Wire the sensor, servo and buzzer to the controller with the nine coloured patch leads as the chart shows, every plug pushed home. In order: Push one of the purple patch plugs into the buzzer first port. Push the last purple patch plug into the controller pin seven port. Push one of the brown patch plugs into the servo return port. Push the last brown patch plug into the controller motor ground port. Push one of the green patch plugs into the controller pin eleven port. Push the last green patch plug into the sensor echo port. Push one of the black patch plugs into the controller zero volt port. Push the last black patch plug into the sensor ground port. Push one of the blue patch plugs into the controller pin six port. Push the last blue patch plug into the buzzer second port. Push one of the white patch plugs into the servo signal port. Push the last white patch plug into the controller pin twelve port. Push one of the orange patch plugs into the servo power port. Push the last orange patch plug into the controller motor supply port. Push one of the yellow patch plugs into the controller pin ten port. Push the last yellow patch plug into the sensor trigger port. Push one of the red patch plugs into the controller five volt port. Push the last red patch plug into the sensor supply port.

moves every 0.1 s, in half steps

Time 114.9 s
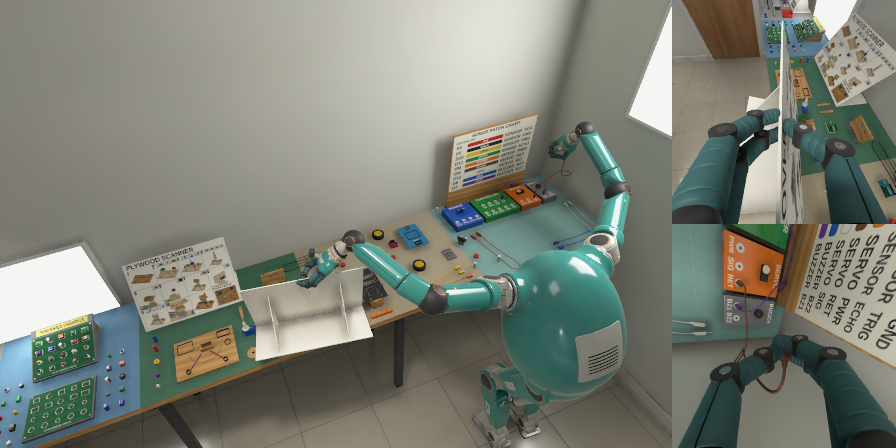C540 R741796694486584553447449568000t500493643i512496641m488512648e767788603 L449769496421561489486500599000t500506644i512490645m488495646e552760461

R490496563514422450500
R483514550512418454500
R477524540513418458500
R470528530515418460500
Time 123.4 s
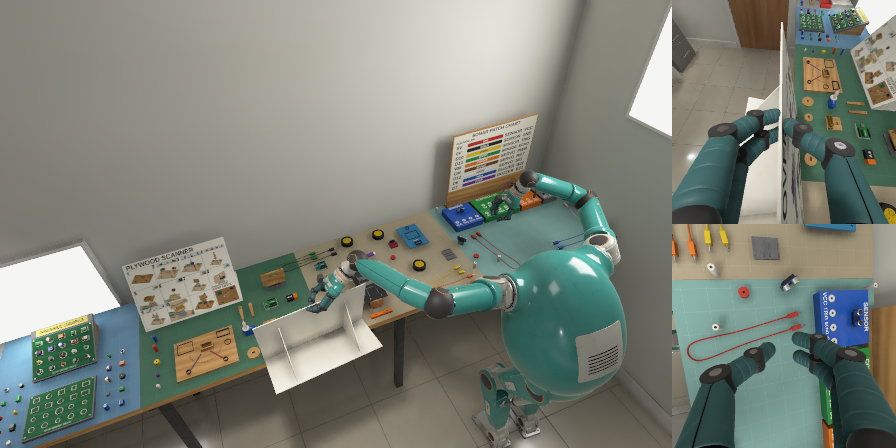C540 R658824623465592514473475593018t500482645i512517646m488517647e745804613 L454793488426561472465500594000t500506644i512490645m488495646e555759456

hold
hold
L501502501
L501506501
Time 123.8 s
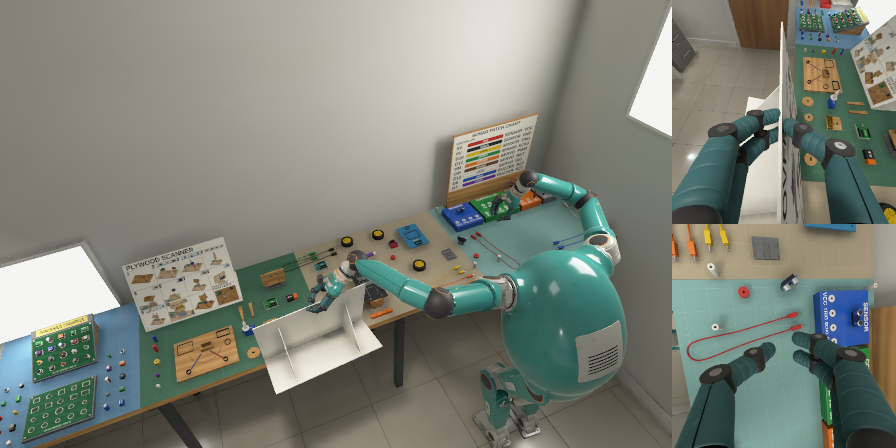C540 R658824623465592514473475593018t500482645i512517646m488517647e745804613 L454794488426561472465500594000t500506644i512490645m488495646e555759456

L500508500
L501508499
L501508499
L500506500
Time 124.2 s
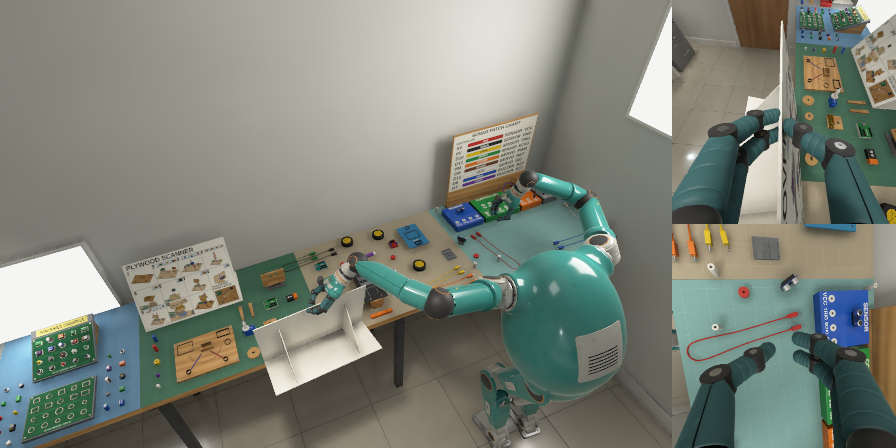C540 R658824623465592514473475593018t500482645i512517646m488517647e745804613 L454796488426561473465500594000t500506644i512490645m488495646e555759456

L501506501
L501508501
L501508499
L500498500
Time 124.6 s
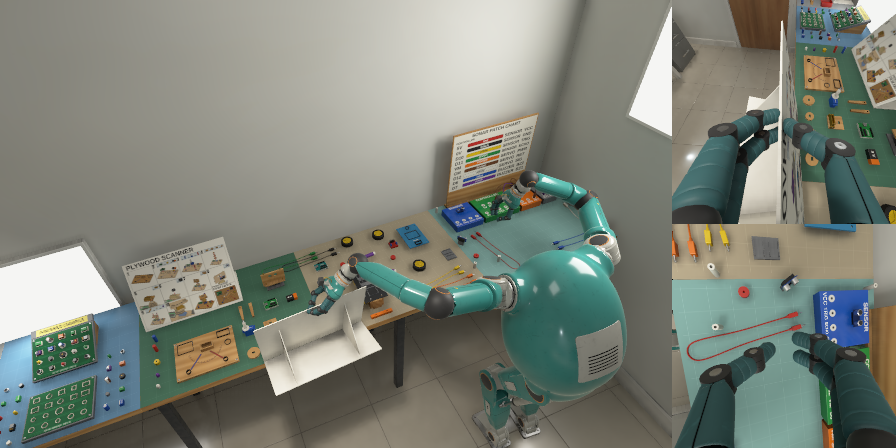C540 R658824623464592514473475593018t500482645i512517646m488517647e745804613 L454797487425561472465500594000t500506644i512490645m488495646e555759456

hold
hold
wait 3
L500502500t500479488i500514494m500523486
Lt500493497i500505498m500508496
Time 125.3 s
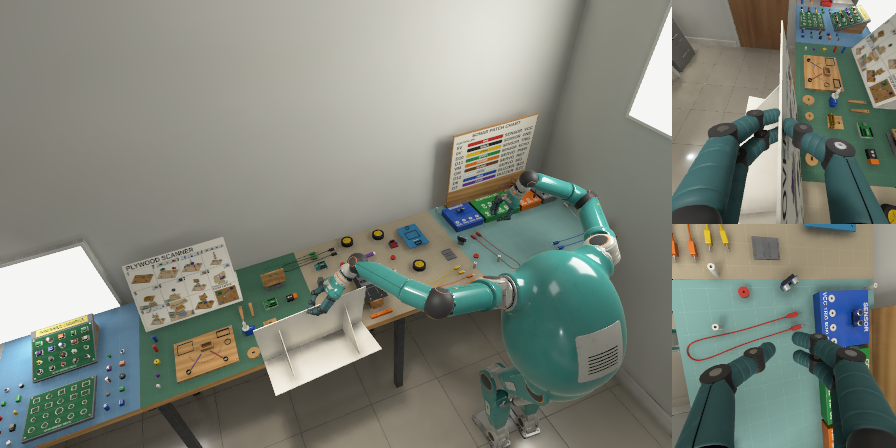C540 R658824624464592514473475593018t500482645i512517646m488517647e745804613 L454797488426561473465500594000t500506644i512490645m488495646e555759456

L500504503t500501500i500499500m500499500
L500506503t500502500i500498500m500498500
L498510504t500503500i500497500m500498500
L497512503t500504500i500497500m500497500
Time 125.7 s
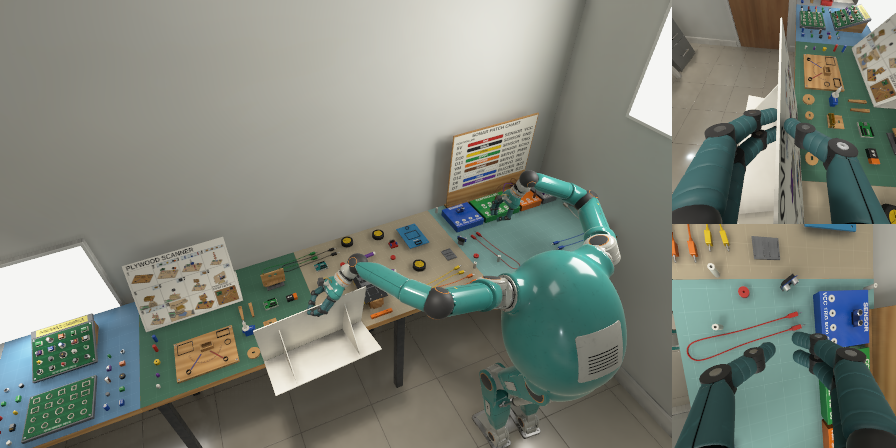C540 R658824623464592514473475593018t500482645i512517646m488517647e745804613 L454798488426561473465500594003t500509644i512486646m488491647e555759456

L497510503
L500508503m500498499
L500506503
L500506500
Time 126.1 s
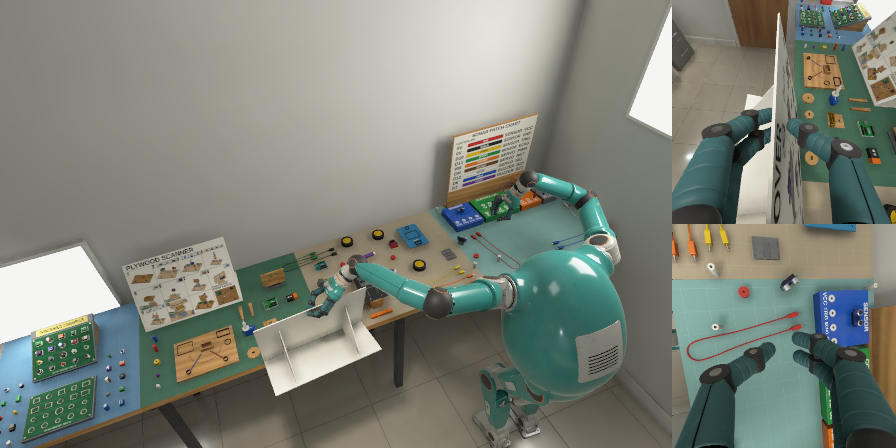C540 R658824623464592514473475593018t500482645i512517646m488517647e745804613 L454800489426561473465500594008t500512645i512484646m488489646e554760457

hold
Li500500499m500501500
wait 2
Lt500497501i500502501m500504501
hold
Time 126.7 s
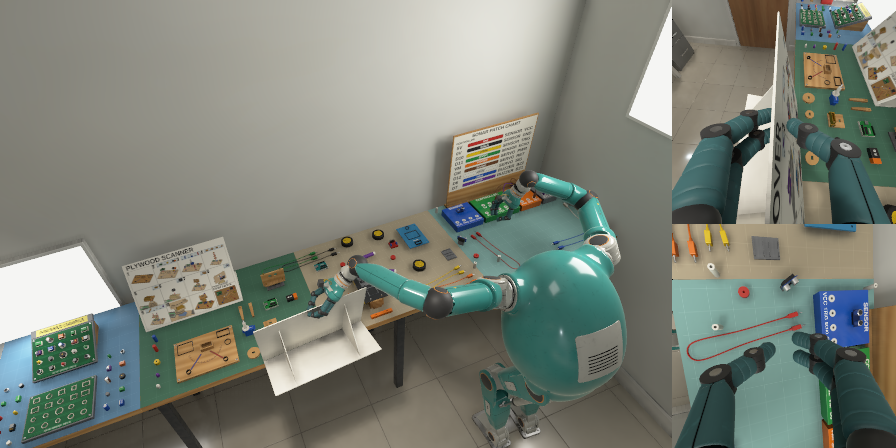C540 R658824623464592514473475593018t500482645i512517646m488517647e745804613 L454800489426561473465500594007t500511645i512484646m488490647e554760457

Lt500497501m500499500
L499500501t500495500i500504500
Li500504500m500498499
Lt500497499i500502500m500504499
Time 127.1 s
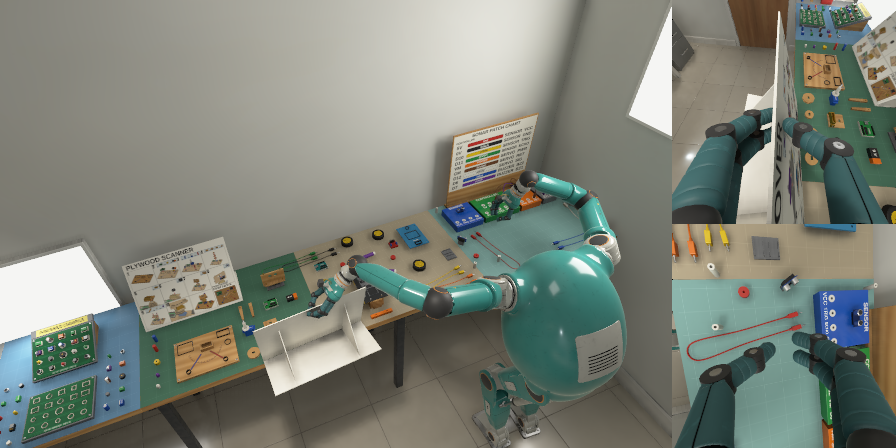C540 R658824623464592514473475593018t500482645i512517646m488517647e745804613 L454800489426561473465500594002t500507646i512486647m488489646e554760457

Lt500488493i500510496m500512496
Lt500477485i500519490m500521490
Lt500471479i500525487m500525487
Lm500524487
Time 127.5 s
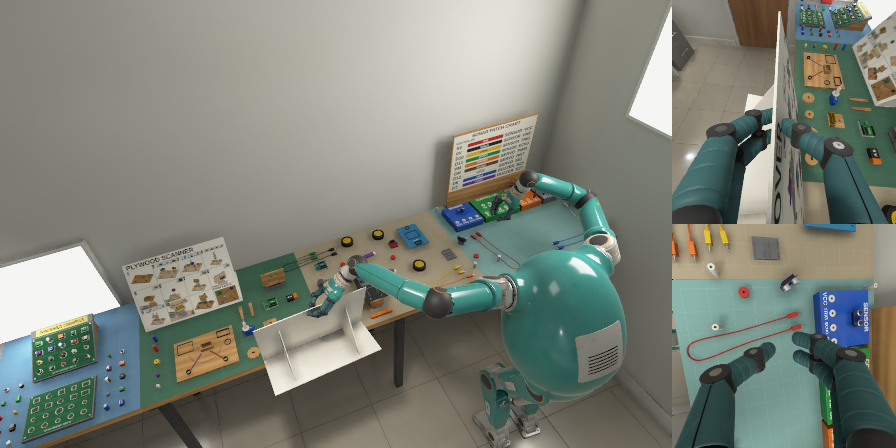C540 R658824623465592514473475593018t500482645i512517646m488517647e745804613 L454800489426561473465500594000t500504644i512488646m488493646e554760457

Li500524488m500524487
Lt500473481
hold
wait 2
L501496499
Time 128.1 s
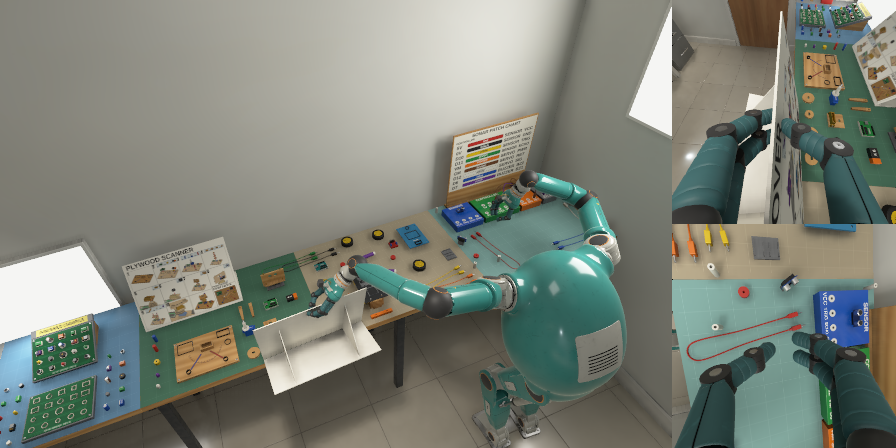C540 R658824623465592514473475593018t500482645i512517646m488517647e745804613 L454800489426561473465500594000t500504644i512488646m488493646e554760457

hold
hold
hold
L501490501
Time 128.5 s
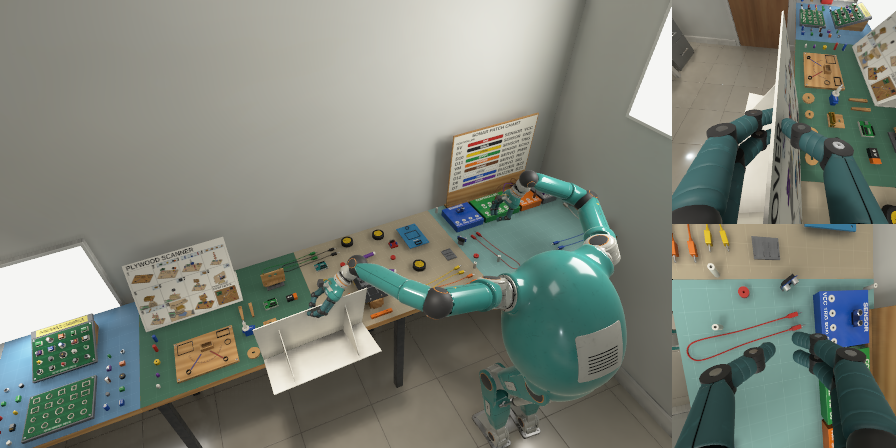C540 R658824623465592514473475593018t500482645i512517646m488517647e745804613 L454800489426561473465500594000t500504644i512488646m488493646e554760457

L501482501
L501474499
L500468500t500473482m500525486
L501462501
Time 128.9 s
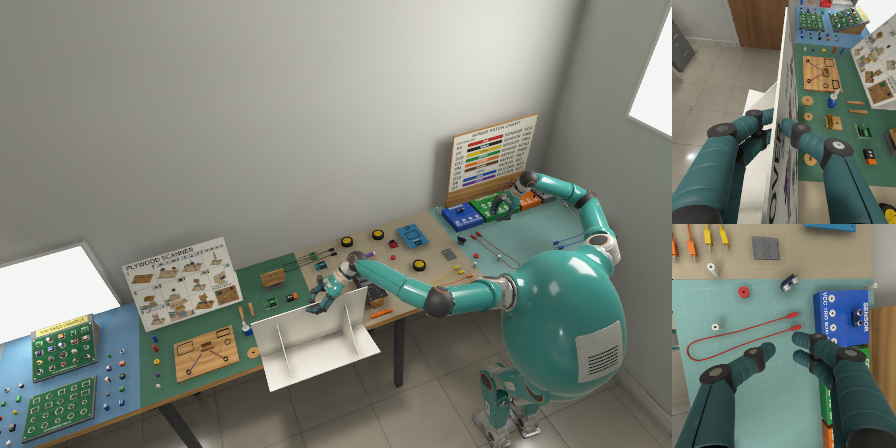C540 R658824623465592514473475593018t500482645i512517646m488517647e745804613 L454794489426561473465500594000t500504644i512489645m488492646e555759457

L501458501
L500454503
L497448506500502500500
L495446510500506500500e494504505
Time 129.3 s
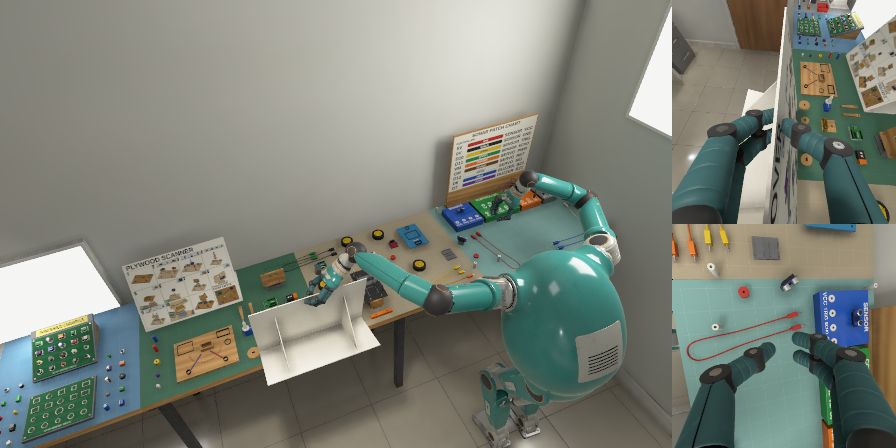C540 R658824623465592514473475593018t500482645i512517646m488517647e745804613 L453785489426561473466500594000t500504644i512489645m488492646e554758458

L494444511499510501500e493506504
L494448511500512503500
L494452514501512501500
L494458514500512500500
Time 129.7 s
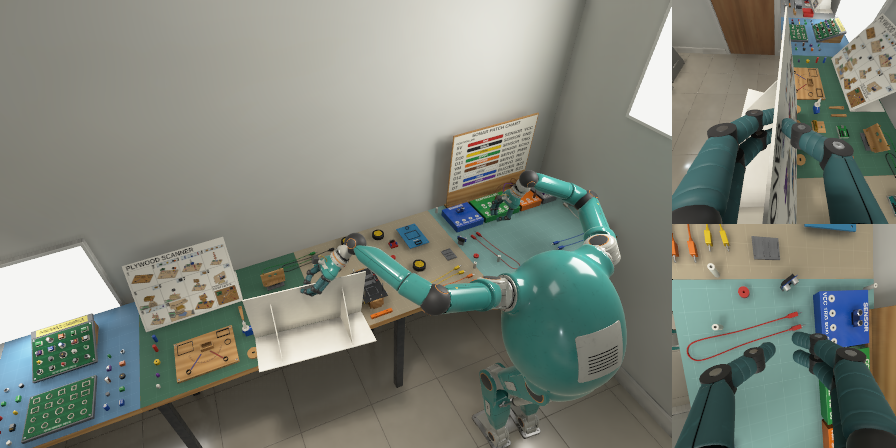C540 R658824623465592514473475593018t500482645i512517646m488517647e745804613 L452773492423561480474499597000t500504644i512489645m488492646e553759460

L492466515499514501500
L492478512499514501500
L494488511501512501500t500474482m500526485
L494494511501510501500
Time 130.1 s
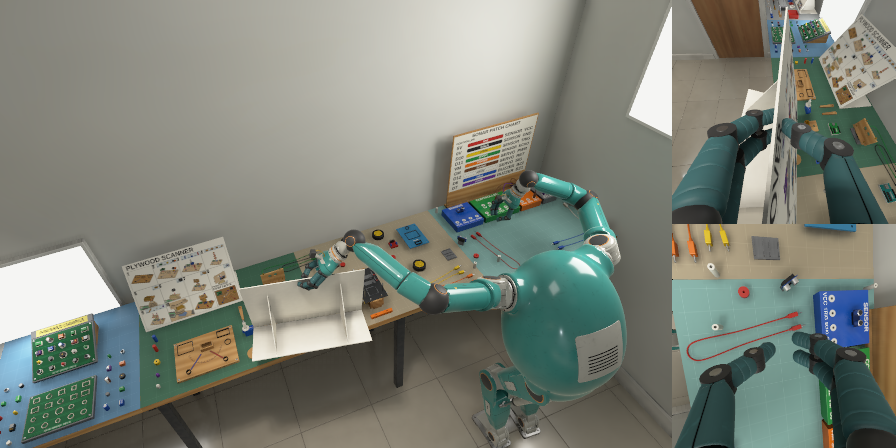C540 R658824623465592514473475593018t500482645i512517646m488517647e745804613 L450769495421560487484500599000t500504644i512489645m488492646e552759461

L497498508500508500500
L500498506
hold
hold
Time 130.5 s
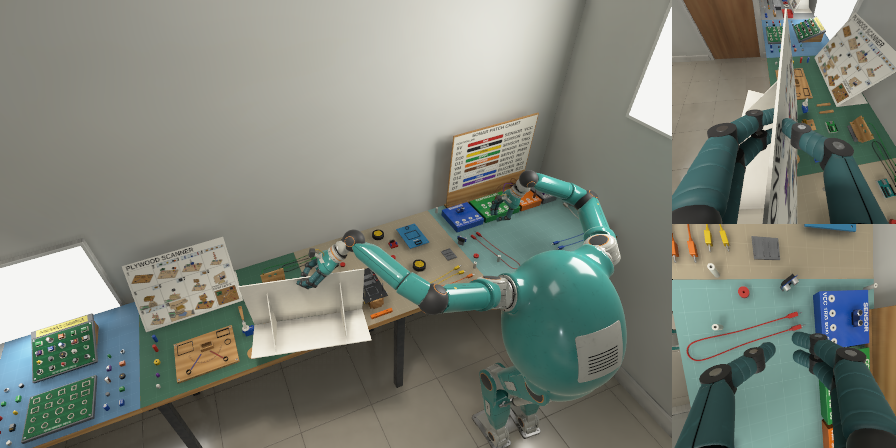C540 R658824623465592514473475593018t500482645i512517646m488517647e745804613 L450769496421561489486500599000t500504644i512489645m488492646e552760461

hold
hold
B500502500
B501504500
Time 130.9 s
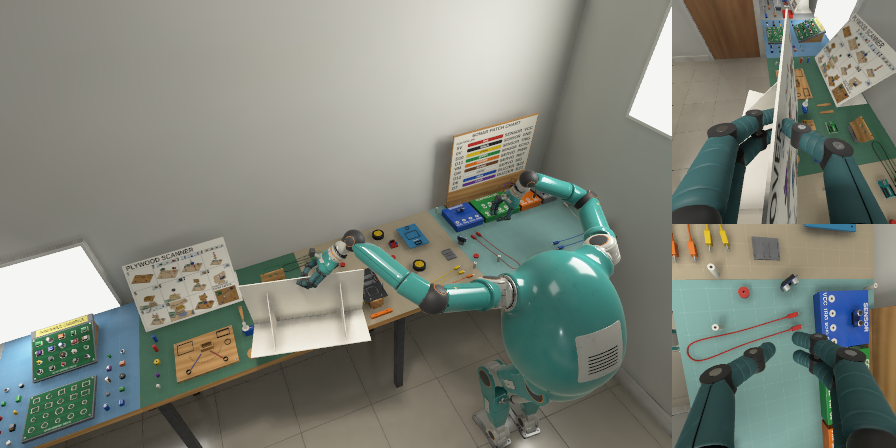C540 R658824623464592514473475593018t500482645i512517646m488517647e745804613 L450769496421560489486500599000t500504644i512489645m488492646e552760461

L499500499 B501506500
B502507500
B502509500
B502511500
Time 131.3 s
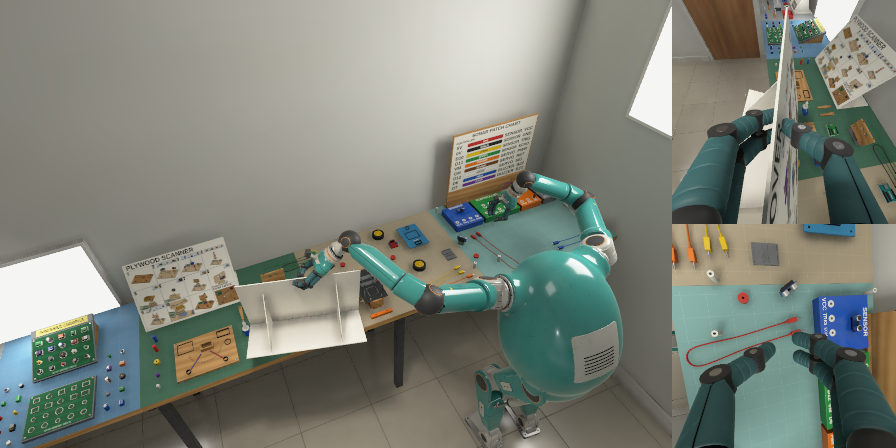C540 R654824623464592514473475593018t500482645i512517646m488517647e741804613 L446769496421560489486500599000t500504644i512489645m488492646e548760460

B503513500
B503515500
B504517500
B504519500
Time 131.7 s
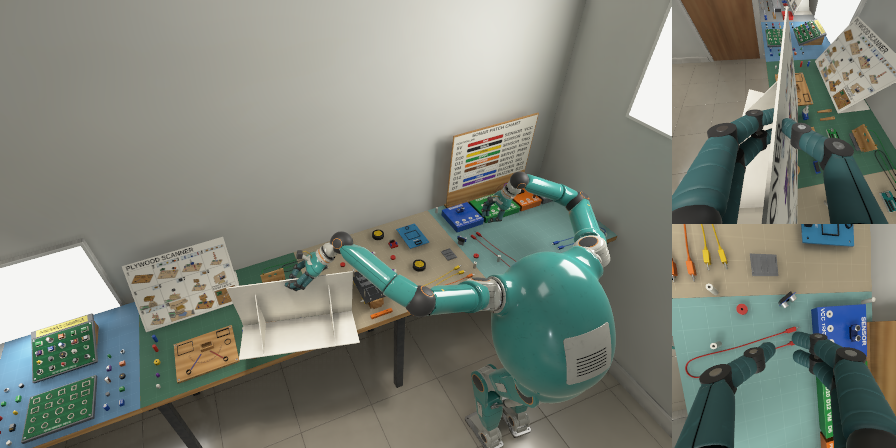C540 R648824622464592514473475593018t500482645i512517646m488517647e735804612 L440769495421560489486500599000t500504644i512489645m488492646e542760460

Lt500474483m500527484 B504520500
B504522500
B505524500
B505525500
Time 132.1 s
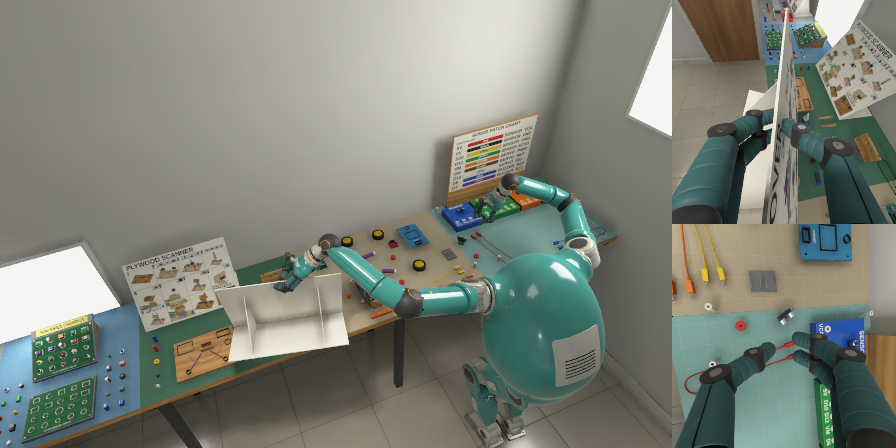C540 R637824621464592514473475593018t500482645i512517646m488517647e725804611 L429769493421560489486500599000t500504644i512489645m488492646e532760458

B506526500
B506528500
B506529500
B506531500
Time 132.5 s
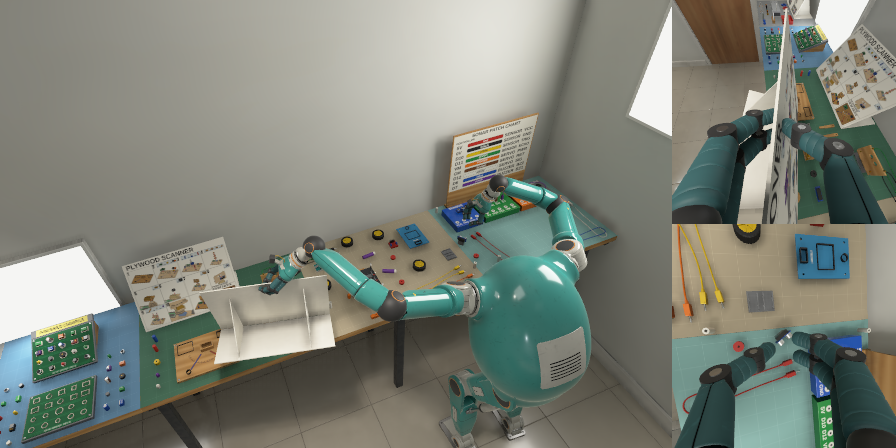C540 R624824619464592514473475593018t500482645i512517646m488517647e713804609 L416769492421560489486500599000t500504644i512489645m488492646e520760457

B507532500
B507533500
B507534500
B507535500
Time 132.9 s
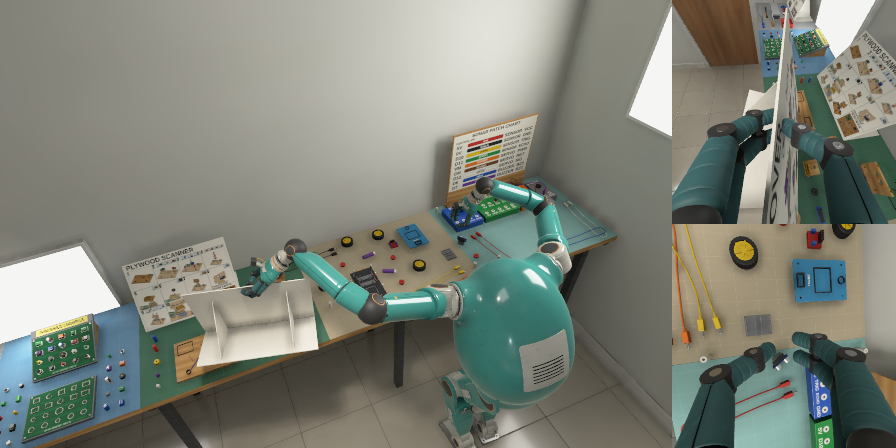C540 R610824618464592514473475593018t500482645i512517646m488517647e699804608 L401769490421560489486500599000t500504644i512489645m488492646e505760455

B508536500
B508537500
B508538500
B508538500
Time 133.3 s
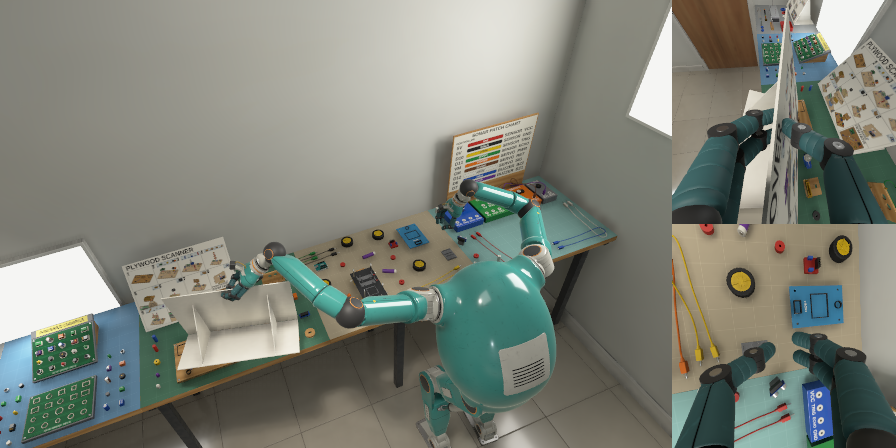C540 R593824616465592514473475593018t500482645i512517646m488517647e682804606 L385769488421561489486500599000t500504644i512489645m488492646e489760453

B508539500
B508540500
B509540500
Lt500475484m500528483 B509540500
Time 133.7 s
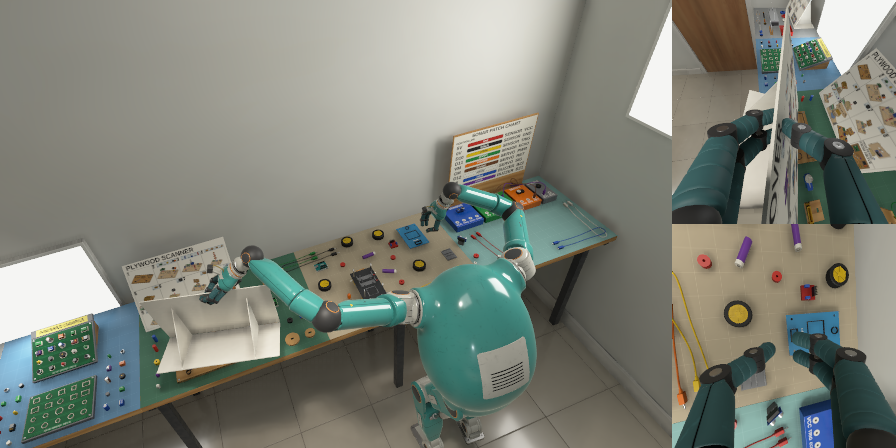C540 R578824614464592514473475593018t500482645i512517646m488517647e665804603 L369769486421560489486500599000t500504644i512489645m488492646e472760451

B508540500
B508541500
B509541500
B509541500
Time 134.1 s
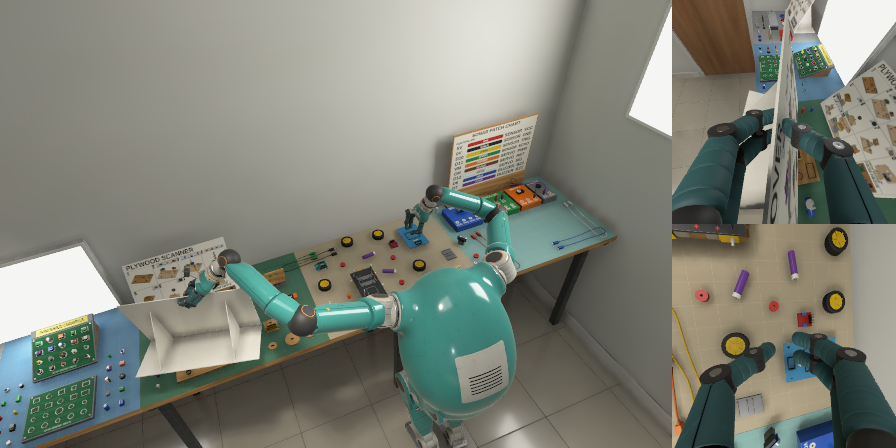C540 R560824611464592514473475593018t500482645i512517646m488517647e647804601 L352769484421560489486500599000t500504644i512489645m488493646e454760449

B509541499
B508541499
B508540500
B508539501
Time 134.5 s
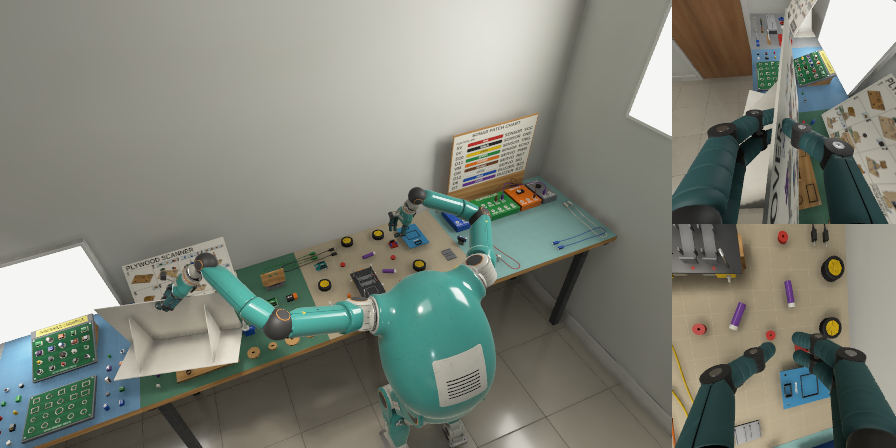C540 R542824609465592514473475593018t500482645i512517646m488517647e629804599 L333769482421561489486500599000t500504644i512489645m488493646e436760447

B508540500
B508539500
B508538500
B508537500
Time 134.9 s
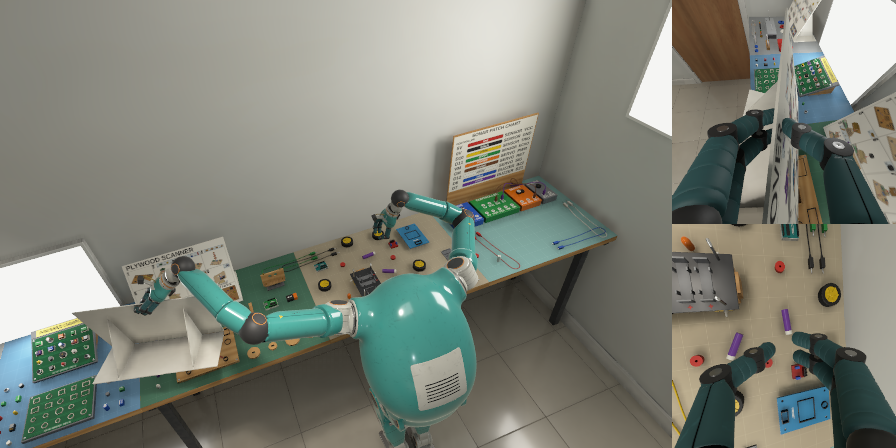C540 R522824607465592514473475593018t500482645i512517646m488517647e612804597 L314769480421561489486500599000t500505644i512489645m488493646e418760445

B508537500
B508536500
B507534500
B507534500
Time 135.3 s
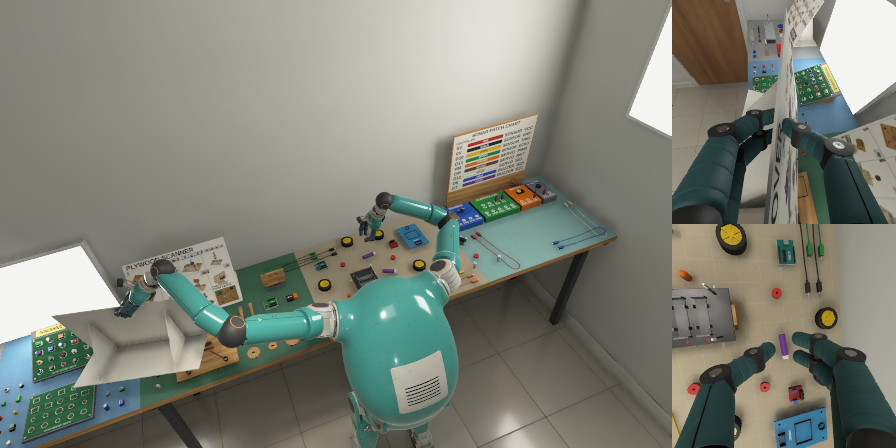C540 R507824605465592514473475593018t500482645i512517646m488517647e596804595 L298769478421561489486500599000t500505644i512489645m488493646e402760443

B507533500
B507531500
B506530500
B506528500
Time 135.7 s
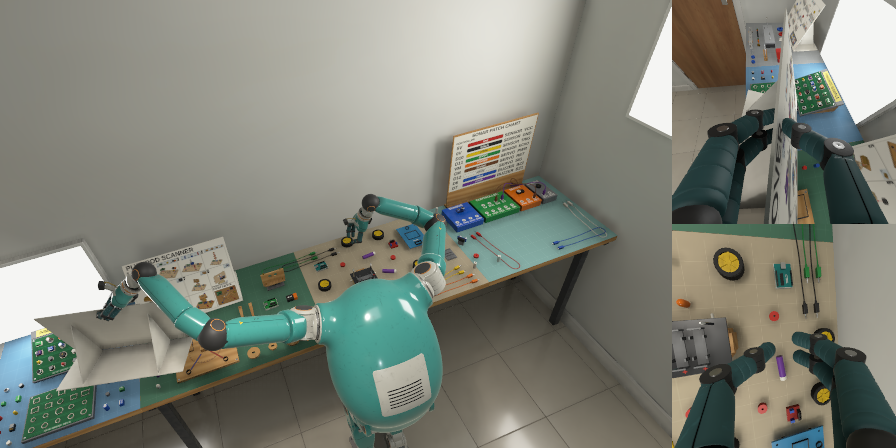C540 R494824604465592514473475593018t500482645i512517646m488517647e582804593 L286769477421561489486500599000t500505644i512489645m488493646e388760441

B506527500
B505526500
B505525500
B505523500
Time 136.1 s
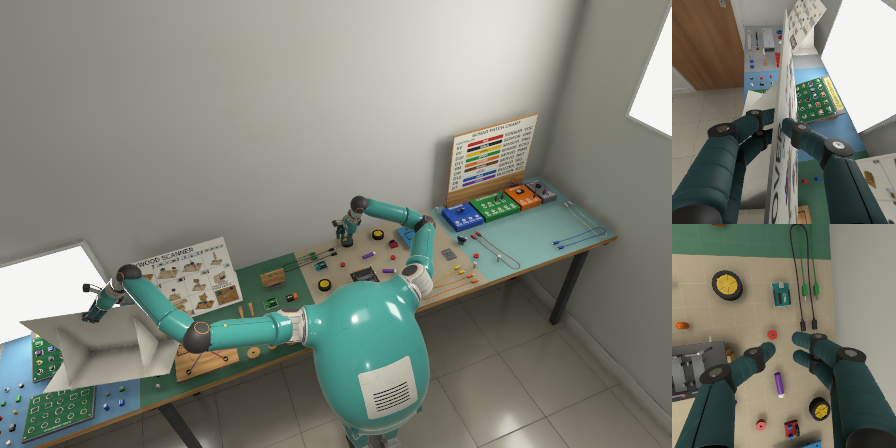C540 R483824602465592514473475593018t500482645i512517646m488517647e570804592 L274769475421561489486500599000t500505644i512489645m488493646e377760440

B505521500
B504519500
B503517500
B503516500
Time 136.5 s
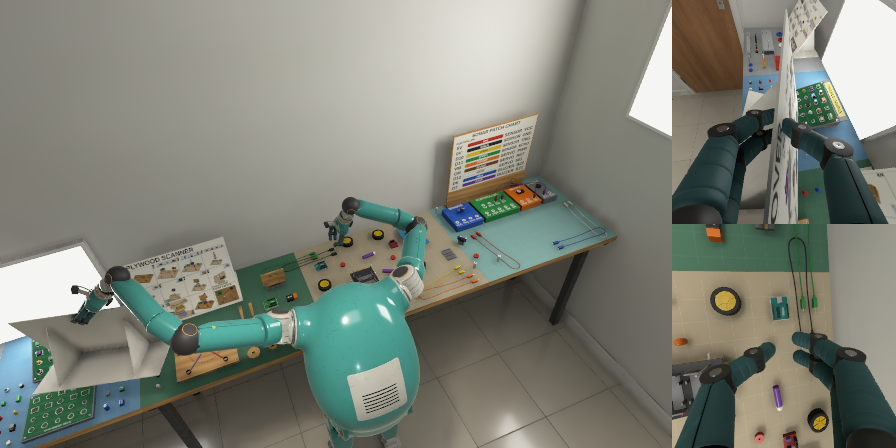C540 R474824601465592514473475593018t500482645i512517646m488517647e561804591 L266769474421561489486500599000t500505644i512489645m488493646e368760439

B503515499
Lt500475484m500528482 B503513500
B502510500
B502508500
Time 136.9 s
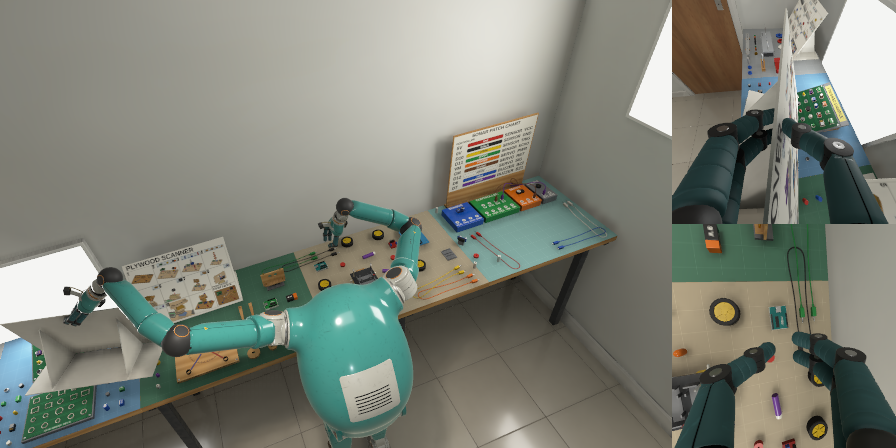C540 R468824601465592514473475593018t500482645i512517646m488517647e556804590 L259769474421561489486500599000t500505644i512489645m488493646e362760438

B502507500
B501505500
B500503500
hold
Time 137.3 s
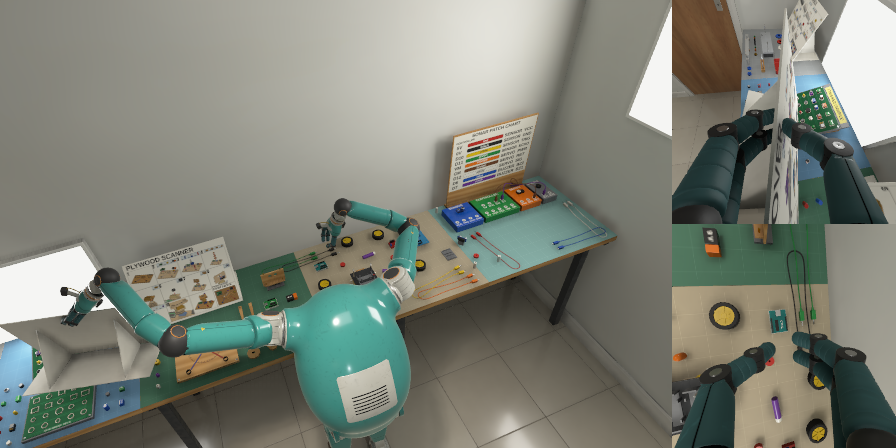C540 R466824600465592514473475593018t500482645i512517646m488517647e553804590 L258769473421561489486500599000t500505644i512489645m488493646e360760438

hold
hold
hold
hold
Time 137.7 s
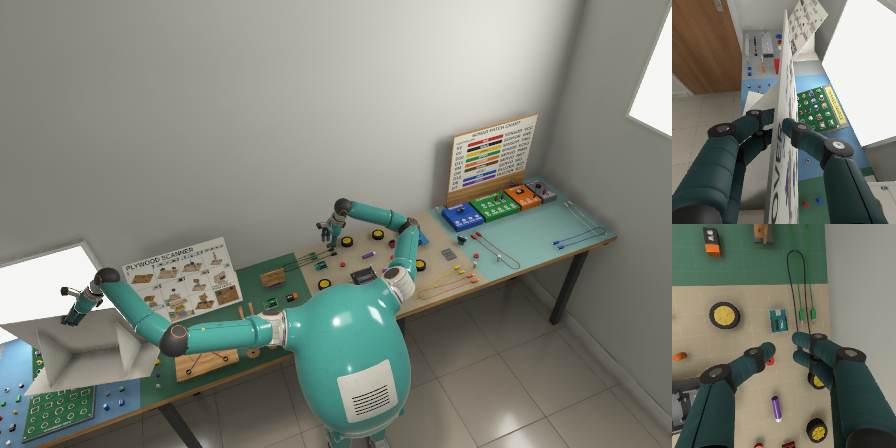C540 R466824600465592514473475593018t500482645i512517646m488517647e553804590 L258769473421561489486500599000t500505644i512489645m488493646e360760438

hold
R500500503
R488500516
R471500534
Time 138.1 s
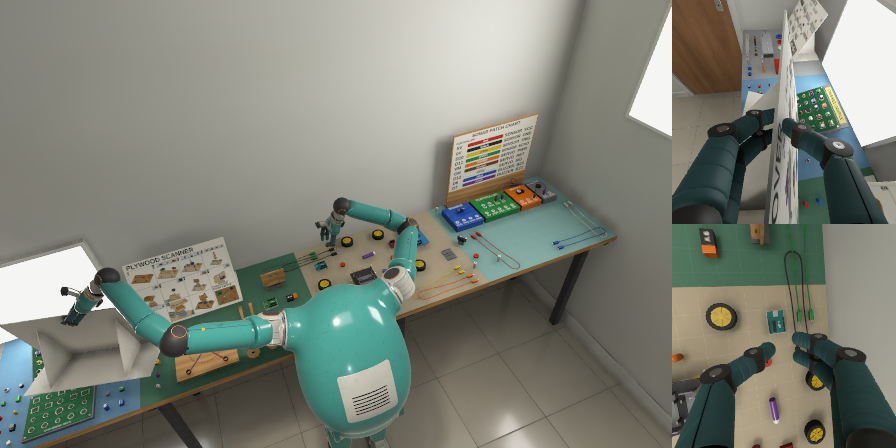C540 R464824603465592514473476593018t500482645i512517646m488517647e552804590 L258769473421560489486500599000t500505644i512489645m488493646e360760438

R456500553
R444502567500500497500
R441514572495500486500
R440528573490500474500
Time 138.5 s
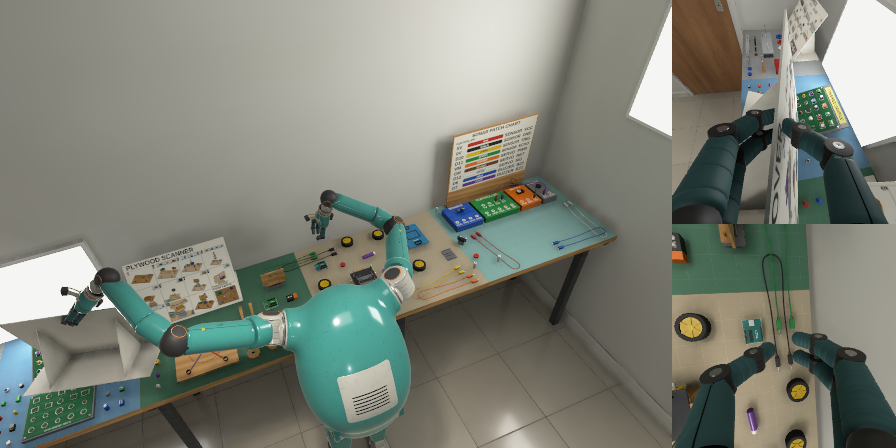C540 R455826615469594512472479594018t500482645i512517646m488517647e538803593 L258769473421560489486500599000t500505644i512489645m488493646e360760438

R446554562488500465500
R455582549488500463500
R470594532490500468500
R483586520494500476500
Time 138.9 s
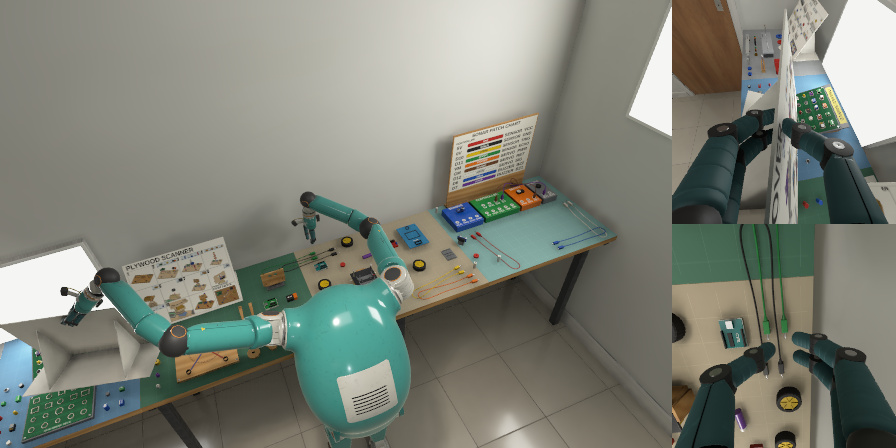C540 R445844626496600501468498595018t500482645i512517646m488517647e513801591 L258769473421561489486500599000t500505644i512489645m488493646e360760438

R494566511498500486500
R497548503
R500530500
R501512499500500500500 Lt500476485m500529481
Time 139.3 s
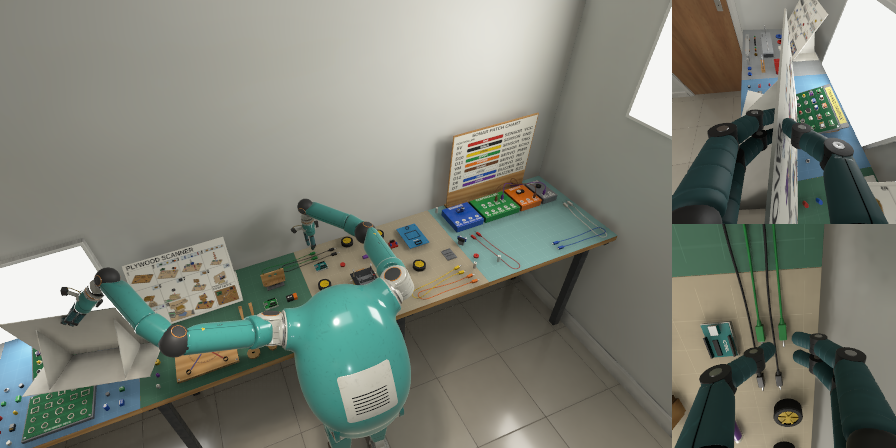C540 R445852627500600500468500595018t500482645i512517646m488517647e508805589 L258769473421560489486500599000t500505644i512489645m488493646e360760438

hold
R500500500
hold
R500516500500498500500
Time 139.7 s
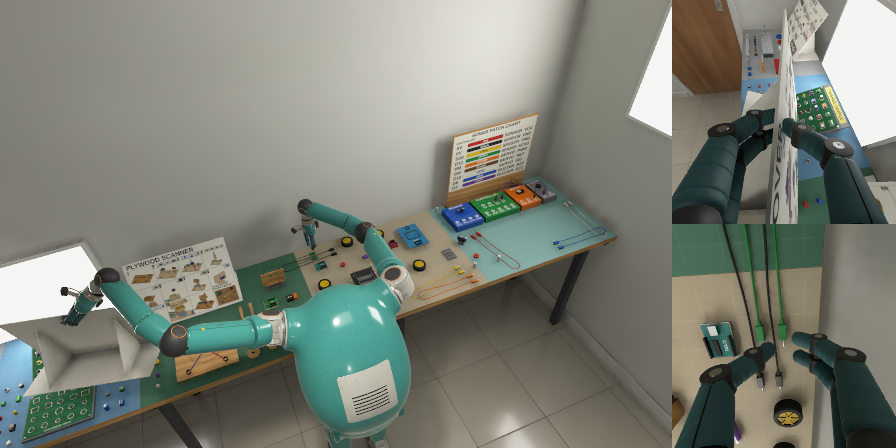C540 R445853627500600500468500595018t500482645i512517646m488517647e508805589 L258769473421560489486500599000t500505644i512489645m488493645e360760438

R497536500500496500500
R496546498
R497544500
R500536500
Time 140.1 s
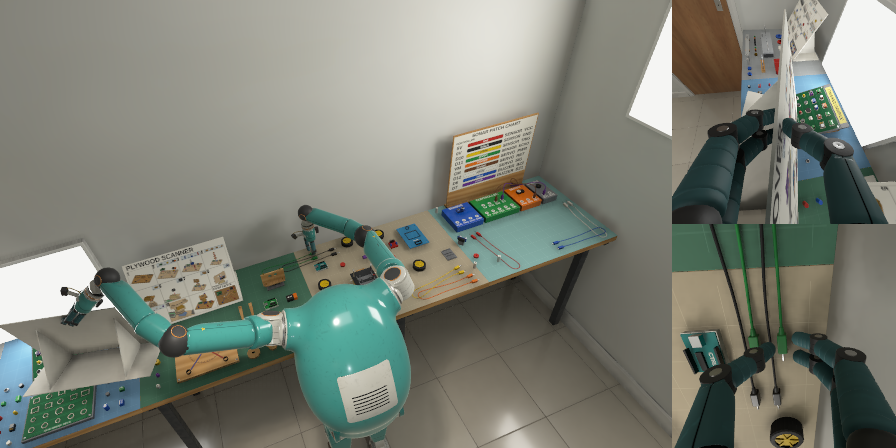C540 R444862627500600500466500594018t500482645i512517646m488517647e508810588 L258769473421561489486500599000t500505644i512489645m488493645e360760438

R500524500
R500514500
hold
hold
hold
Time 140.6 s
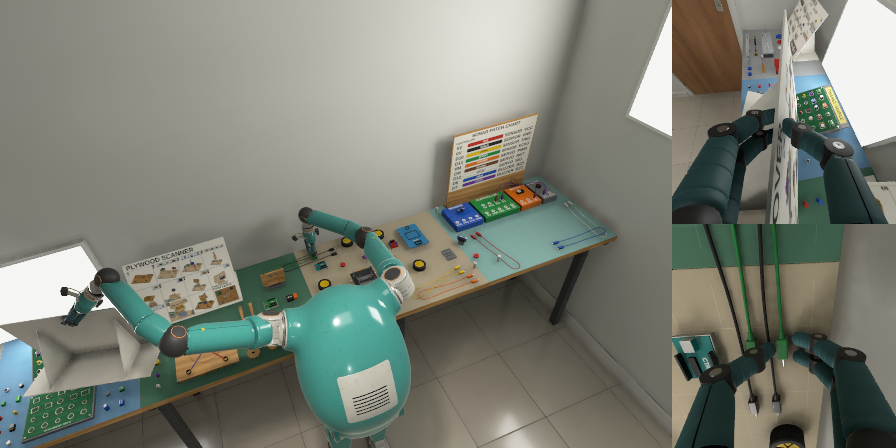C540 R444864627500600500466500594018t500482645i512517646m488517647e508811588 L258769473421560489486500599000t500505644i512489645m488493645e360760438

Rt500504501i500495500m500495500
hold
Rm500495500
Rt500499500i500495500m500494500
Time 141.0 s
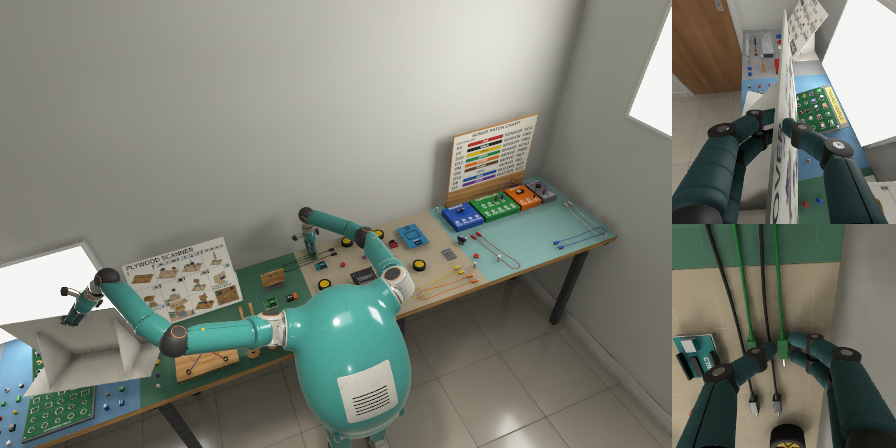C540 R444864627500600500466500594012t500484646i512513647m488513647e508811588 L258769473421560489486500599000t500505644i512489645m488493645e360760438

R500506503i500495500m500494500
Ri500495500m500494500
Ri500495500m500499500
Rt500510497i500494497m500493497
